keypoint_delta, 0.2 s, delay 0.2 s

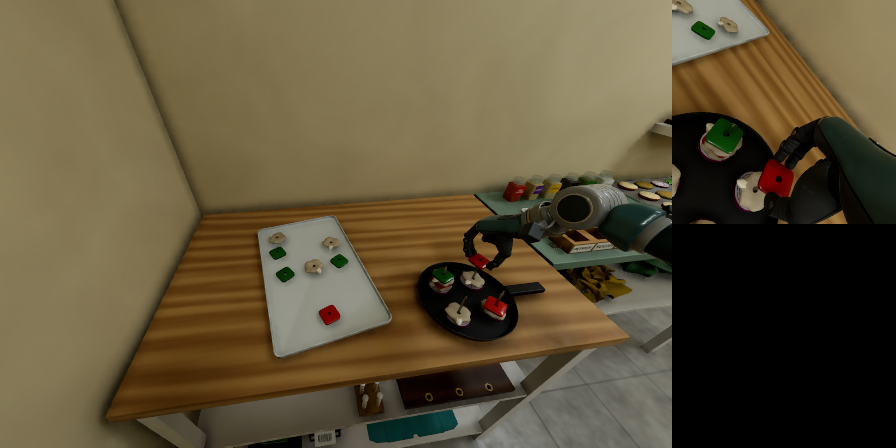R 335 419 417, 0 100 -1, -49 1 87, 34, tips 15 22 124, 23 71 125, 6 71 125, -10 42 58, -21 41 53. Base. Head -14 37. Camera 1372, 0 61 79, 100 0 0

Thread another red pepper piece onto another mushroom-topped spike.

R500527499493500514508500488t501506499i500497499m500497499r500500501l500500500 B500500500
